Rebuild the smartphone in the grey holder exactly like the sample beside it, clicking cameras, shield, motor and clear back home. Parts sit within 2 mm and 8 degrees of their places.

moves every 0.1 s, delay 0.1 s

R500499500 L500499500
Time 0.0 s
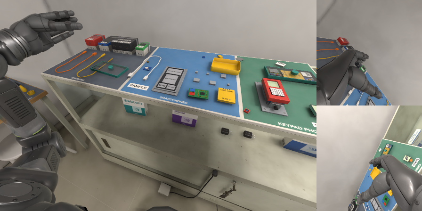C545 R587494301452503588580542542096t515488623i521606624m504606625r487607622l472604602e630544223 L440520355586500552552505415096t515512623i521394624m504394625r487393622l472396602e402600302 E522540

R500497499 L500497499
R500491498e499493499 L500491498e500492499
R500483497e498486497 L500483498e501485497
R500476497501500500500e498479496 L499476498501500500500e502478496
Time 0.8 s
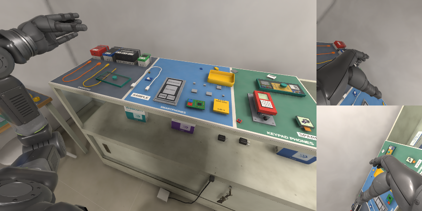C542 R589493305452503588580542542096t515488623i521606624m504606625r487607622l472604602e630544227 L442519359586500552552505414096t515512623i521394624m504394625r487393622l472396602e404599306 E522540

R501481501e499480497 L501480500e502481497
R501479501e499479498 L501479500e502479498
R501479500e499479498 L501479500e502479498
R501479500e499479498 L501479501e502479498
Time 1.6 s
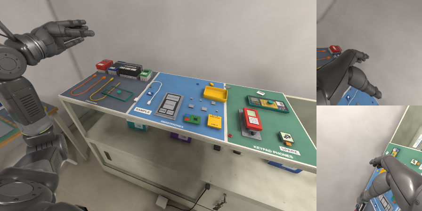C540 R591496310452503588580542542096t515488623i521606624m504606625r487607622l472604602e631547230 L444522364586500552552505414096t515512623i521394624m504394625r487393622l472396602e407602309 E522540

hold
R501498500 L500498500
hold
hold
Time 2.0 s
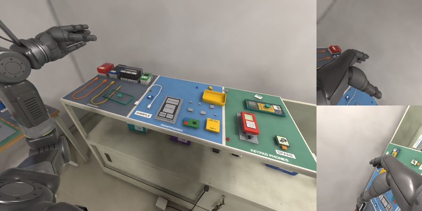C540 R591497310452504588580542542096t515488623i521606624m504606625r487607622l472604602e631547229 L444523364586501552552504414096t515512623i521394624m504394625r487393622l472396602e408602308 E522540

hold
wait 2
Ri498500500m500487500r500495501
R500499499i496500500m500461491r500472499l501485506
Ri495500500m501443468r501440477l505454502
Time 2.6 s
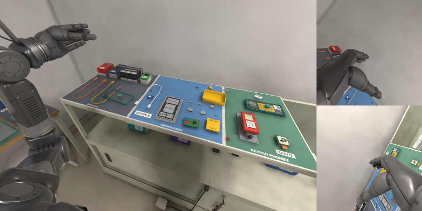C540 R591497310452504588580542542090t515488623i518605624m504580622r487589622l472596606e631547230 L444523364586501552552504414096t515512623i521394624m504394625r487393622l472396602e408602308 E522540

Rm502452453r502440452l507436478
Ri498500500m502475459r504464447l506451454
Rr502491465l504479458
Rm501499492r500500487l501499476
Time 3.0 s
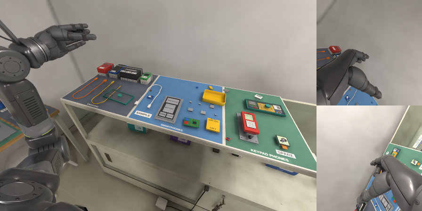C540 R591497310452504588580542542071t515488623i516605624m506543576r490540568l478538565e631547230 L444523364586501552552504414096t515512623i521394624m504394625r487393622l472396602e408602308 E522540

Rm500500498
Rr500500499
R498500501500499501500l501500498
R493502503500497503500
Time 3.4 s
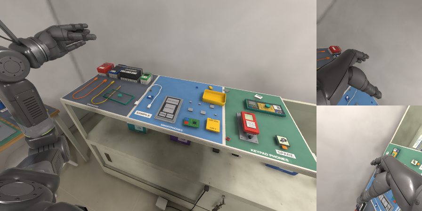C540 R591497310452504588580543542071t515488623i516605624m506544575r490540566l479539561e631547230 L444523364586501552552504414096t515512623i521394624m504394625r487393622l472396602e408602308 E522540

R487504505499494506500l500500499e500501501
R482507507498491509500e500501500
R476509508497489512500e499501503
R470511509495487515500e499503506
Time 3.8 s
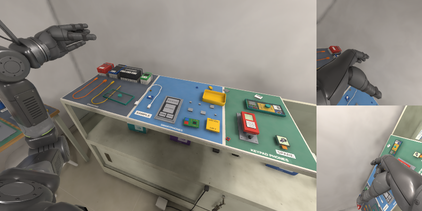C540 R584500313442499582569553549071t515488623i516605624m506544575r490540566l478539560e631548231 L444523364586501552552504414096t515512623i521394624m504394625r487393622l472396602e408602308 E522540

R464511509494485518500e498503509
R460511509492483522500e498503509
R457510507491481527500e498503507
R454508504488480531500e498504508
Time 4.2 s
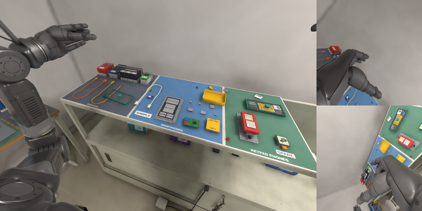C540 R567504316427487567537575555071t515488623i516605624m506544575r490540566l478539560e630549234 L444523364586501552552504414096t515512623i521394624m504394625r487393622l472396602e408602308 E522540

R453505502486480536500e496505512
R453499501482480540500e495507516
R455493500480480544500e494507516
R460488501477481547500e495506516
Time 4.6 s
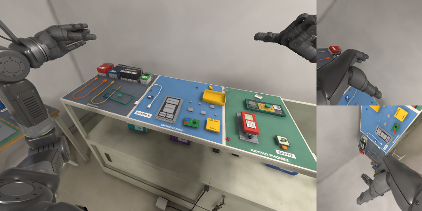C540 R547503316426458553476590537071t515488623i516605624m506544575r490540566l478539560e629551240 L444523364586501552552504414096t515512623i521394624m504394625r487393622l472396602e408602308 E522540

R468483504474483548500e494505517
R476480508472485548500e493505518
R483480513471487548500e491507520
R489482519469488549500e490505520
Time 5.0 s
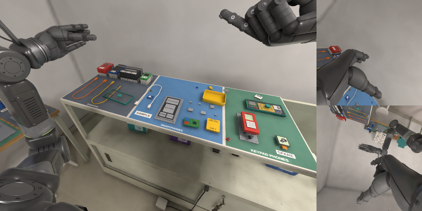C540 R537495320452437560419558496071t515488623i516605624m506544575r490540566l478539560e626553247 L444523364586501552552504414096t515512623i521394624m504394625r487393622l472396602e408602308 E522540

R494487526467489548500
R500494532465491547500 L501499499
R503503537463493547500
R505512541462495546500
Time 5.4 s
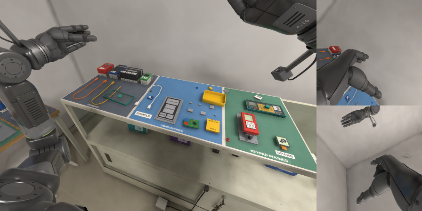C540 R538494334483451585405485472071t515488623i516605624m506544575r490540566l478539560e621556255 L444524364586501552552504414096t515512623i521394624m504394625r487393622l472396602e409603308 E522540

R505523543461497544500
R505535543461499542500
R504545540461502539500
R503554536462504537500e486505517
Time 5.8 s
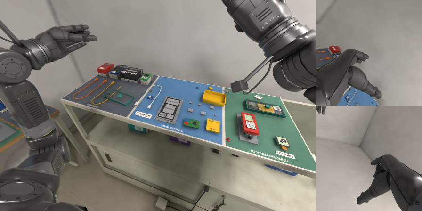C540 R540509353497499600434425497071t515488623i516605624m506544575r490540566l478539560e616558262 L444524364586501552552504414096t515512623i521394624m504394625r487393622l472396602e409603308 E522540

R501559529463507534500e486502516
R500562522464509530500e488502514
R498564514465511526500e487502514
R498565507467512523500e487504513
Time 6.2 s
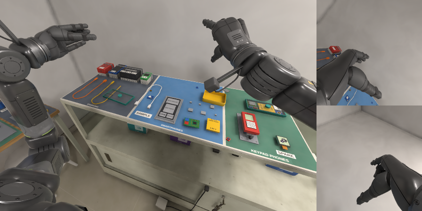C540 R540536363498548588475415546071t515488623i516605624m506544575r490540566l478539560e611559268 L444523364586501552552504414096t515512623i521394624m504394625r487393622l472396602e408602308 E522540

R498561501470513520500e486502513
R499560496471514516500e487502512
R498553491474513513500e489501510
R499547487477512510500e489500509
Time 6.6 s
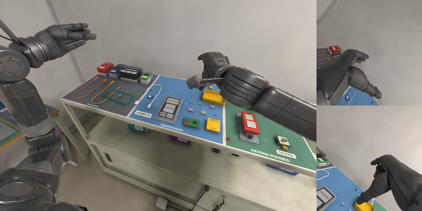C540 R538562361496578562506438578071t515488623i516605624m506544575r490540566l478539560e606560273 L445523364586501552552504414096t515512623i521394624m504394625r487393622l472396602e408602308 E522540

R500541485480512507500e490501508
R500535485483511505500e490501508
R500528486486509504500e492502506
R500521488489507502500e494499505
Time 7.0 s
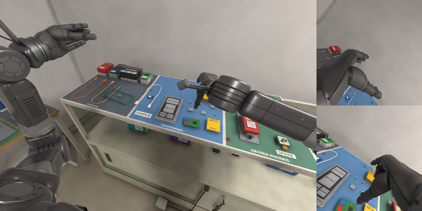C540 R538580355496592540525462589071t515488623i516605624m506544575r490540566l478539560e603561275 L445523364586501552552504414096t515512623i521394624m504394625r487393622l472396602e408602308 E522540

R500515490492505502500
R501509492495504501500
R501503495
hold
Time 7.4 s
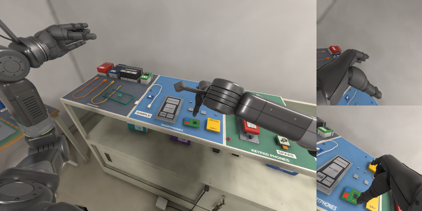C540 R538583352497594535529468590071t515488623i516605624m506544575r490540566l478539560e602561276 L445523364586501552552504414096t515512623i521394624m504394625r487393622l472396602e408602308 E522540

hold
R501499499
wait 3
R501499498
R502498497
hold
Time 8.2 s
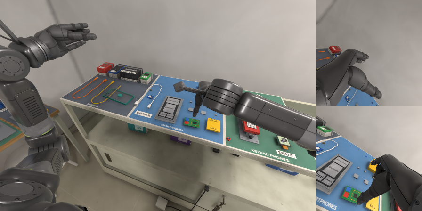C540 R538583352497594535529468590071t515488623i516605624m506544575r490540566l478539560e602561276 L445523364586501552552504414096t515512623i521394624m504394625r487393622l472396602e408602308 E522540

hold
hold
R500506499498500500500t500505501i499496501
R500515499496500500500t500510501i499490501
R500523499494500499500t500511501i500489501
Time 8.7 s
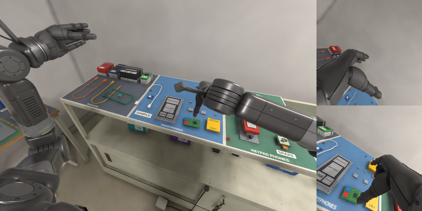C540 R538585352497594533529469591068t515490624i515603625m506544575r490540566l478539560e602563276 L445523364586501552552504414096t515512623i521394624m504394625r487393622l472396602e408602308 E522540

R501527499494500499500t500511500i500487497
R500528500493500499500t500511495i500487490e496507502
R500529500492500499500t500512488i500490490
R500528500489500499500t500507490
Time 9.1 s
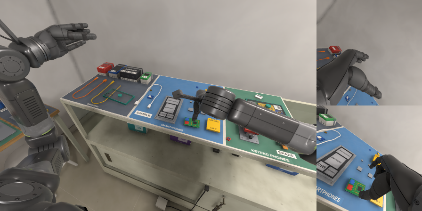C540 R538596352498597524529478593043t515506622i515584619m506544575r490540566l478539560e600566277 L445523364586501552552504414096t515512623i521394624m504394625r487393622l472396602e408602308 E522540

R500528500486500498500t500502494i500498494
R500523501486500498500t500501497i500499498
R500517500489500499500t500506497i501495498m500500499r500500499l501500499
R501511499494500499500t500502496i500500499m500500499r500501500l501500500
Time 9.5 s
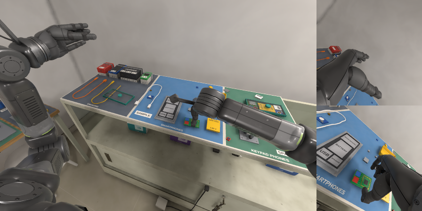C540 R538608352500600504529496596035t516512613i515581613m506544574r490540566l478539560e596568279 L445523364586501552552504414096t515512623i521394624m504394625r487393622l472396602e408602308 E522540

R501507498m500500499r500501500
R501503499m500500501r500500501
Rm500500501
hold
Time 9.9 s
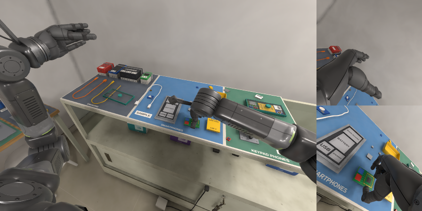C540 R538610352501600502528498596034t515513610i515581611m506544575r490540567l479539560e595569280 L445523364586501552552504414096t515512623i521394624m504394625r487393622l472396602e408602308 E522540

hold
hold
R501507499
R501513499501500501500
R501513499
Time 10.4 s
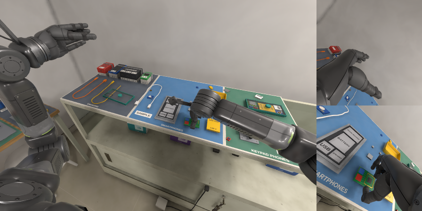C540 R538613352501600502529498596034t515513610i515581611m506544575r490540567l479539560e595571279 L445523364586501552552504414096t515512623i521394624m504394625r487393622l472396602e408602308 E522540

R501507499
hold
R500501499
hold
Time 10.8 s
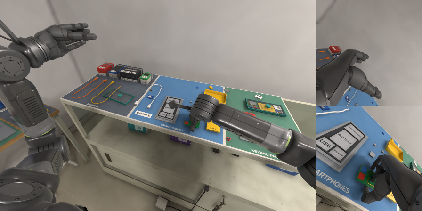C540 R538615352500600503529497596034t515513610i515581611m506544575r490540567l479539560e595572279 L445523364586501552552504414096t515512623i521394624m504394625r487393622l472396602e408602308 E522540

hold
hold
Rt501505496i501495496
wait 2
Rt500505499i500497499
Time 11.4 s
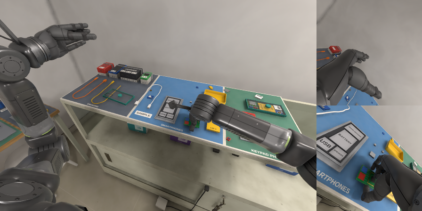C540 R538616352500600503529497596027t516518606i516577608m506544575r490540567l479539560e595572279 L445523364586501552552504414096t515512623i521394624m504394625r487393622l472396602e408602308 E522540

Rt500501500i500499500
Rt500503500i501496499m500500498r500500498l500500499
Rm500500497r500500497l500500497
Rt500504499i501495499
Rm500500497r500500497
Rm500500497r500500497l501501497
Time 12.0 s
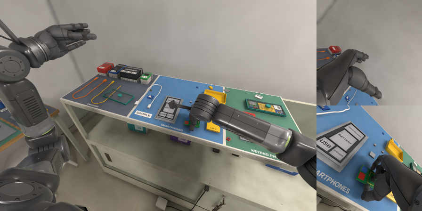C540 R538615352500600503529497596027t517518607i516577608m506544571r490540563l479539557e595572279 L445523364586501552552504414096t515512623i521394624m504394625r487393622l472396602e408602308 E522540

Rm500500497
Rm500500497r500500497
Rm500500497r500500497l500500498
R501498498
R501494498m500500497r500501498l500501498e500495501
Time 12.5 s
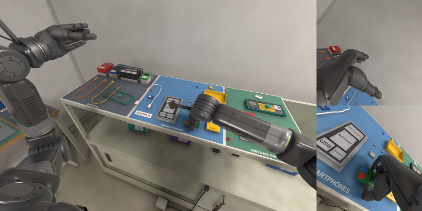C540 R538615352500600503529497596027t517518607i516577608m506544567r490540559l479540553e595572279 L445523364586501552552504414096t515512623i521394624m504394625r487393622l472396602e408602308 E522540

R501489499502502500500e501492501
R501486498507507501500
R501487496512512503500m500501499r499501499
R501487496516516505500
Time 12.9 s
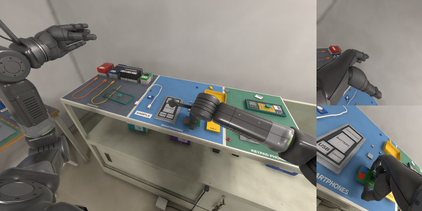C540 R538612352500600509535492593027t517518607i516577608m506544565r490541558l479541552e596571279 L445523364586501552552504414096t515512623i521394624m504394625r487393622l472396602e409602308 E522540

R501487496518518506500
R500487496515515505500
R500488497510510504500
R500492498505505502500
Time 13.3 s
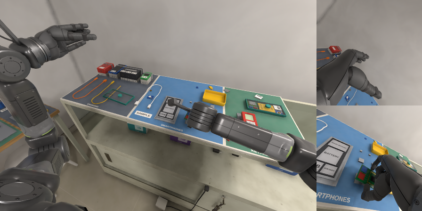C540 R538606352497595532556475579027t517518607i516577608m506545564r490541558l479541552e595575278 L445523364586501552552504414096t515512623i521394624m504394625r487393622l472396602e409602308 E522540

hold
hold
R501499499
hold
B500503505
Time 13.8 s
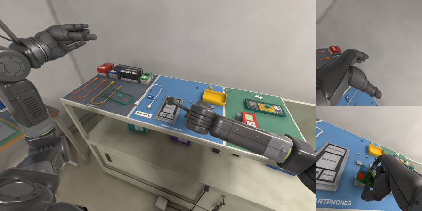C540 R538605352497594533557474578027t517518607i516577608m506545564r490541558l479541552e595575278 L445523364586501552552504414096t515512623i521394624m504394625r487393622l472396602e409602308 E522540

B500511518
B499523535
B498534551
B497540561
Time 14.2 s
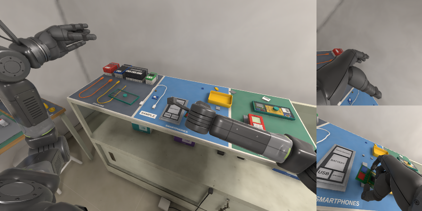C540 R537606352496594533557475578027t517518607i516577608m506545564r490541558l479541552e592575279 L444522364586501552552505415096t515512623i521394624m504394625r487393622l472396602e406602308 E522540

B497541564
B498538559
B498532548
B499521532
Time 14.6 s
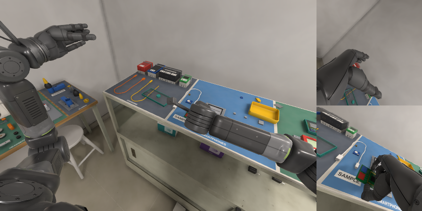C540 R539605352497594533557474578027t517518607i516577608m506545564r490541558l479541552e597575277 L445523364586500552552504414096t515512623i521394624m504394625r487393622l472396602e410602307 E522540

B499508514
hold
hold
hold
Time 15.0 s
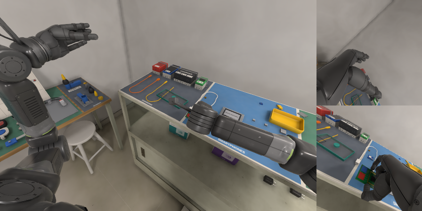C540 R539605352497594533557474578027t517518607i516577608m506545564r490541558l479541552e596575278 L446522364586501551551505414096t515512623i521394624m504394625r487393622l472396602e408602308 E522540

hold
hold
hold
hold
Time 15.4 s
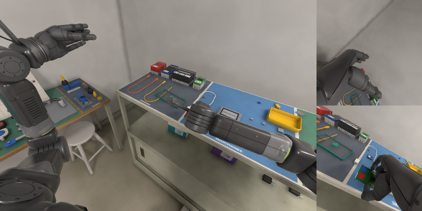C540 R538605352497594533557474578027t517518607i516577608m506545564r490541558l479541552e595575278 L444523364586500552552504414096t515512623i521394624m504394625r487393622l472396602e409602308 E522540

hold
hold
hold
R507499501499500500500
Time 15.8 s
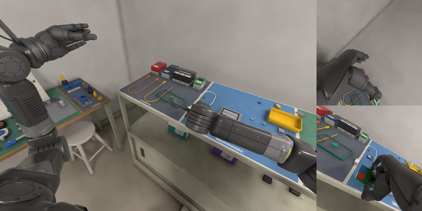C540 R538605352497594533557474578027t517518607i516577608m506545564r490541558l479541552e595575278 L445523364586501552552504414096t515512623i521394624m504394625r487393622l472396602e408602308 E522540

R517499504498500499500
R529499507498501499500
R537499508498502499500
R543500509500502498500
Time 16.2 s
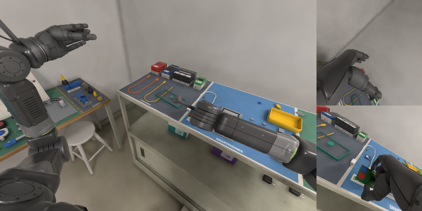C540 R549606355498595530558476578027t517518607i516577608m506545564r490541558l479541552e600574275 L445523364586501552552504414096t515512623i521394624m504394625r487393622l472396602e409602308 E522540

R545500510501501497500e519495486
R545501510501501497500e519492486
R546500511499502498500
R546501512495502498500
